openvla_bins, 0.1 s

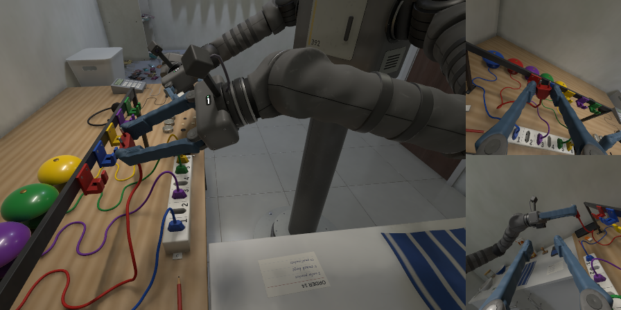R -88 -130 514, 33 50 -80, -84 54 0, 48. L -154 -19 365, -93 30 21, -13 -81 57, 33. Camera 1282, -1 -81 -58

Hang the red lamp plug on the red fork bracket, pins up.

128 128 128 128 128 128 99 124 128 126 115 129 129 0
